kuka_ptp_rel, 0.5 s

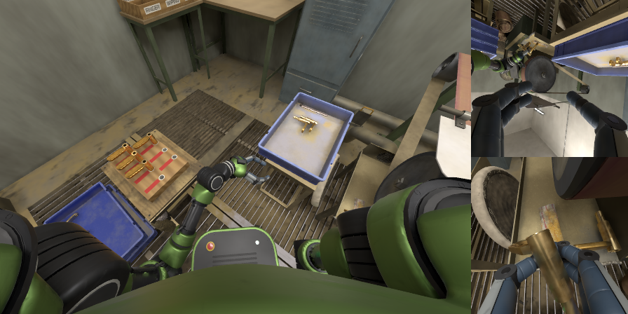R joints 96 0 89 53 -102 23, 195 -646 448, 50 -46 -74, -65 -76 3, 0, tips 0 -3 141, 12 0 142, -12 0 141. L joints -31 -10 126 26 -47 -127, 391 -146 693, -5 -93 -35, 100 -5 -3, 52, tips 0 35 146, 12 -34 146, -12 -34 147. Torso joints 292. Base. Head -4 58. Camera 100 -7 1284, 53 -4 -85, -7 -100 0

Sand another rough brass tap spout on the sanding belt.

R: PTP_REL {A1 5.44, A2 -4.13, A3 9.39, A4 1.08, A5 -6.70, A6 -0.84}
L: PTP_REL {A1 3.09, A2 -0.46, A3 -1.10, A4 1.31, A5 -2.67, A6 8.07}
L: GRIP(51.8)
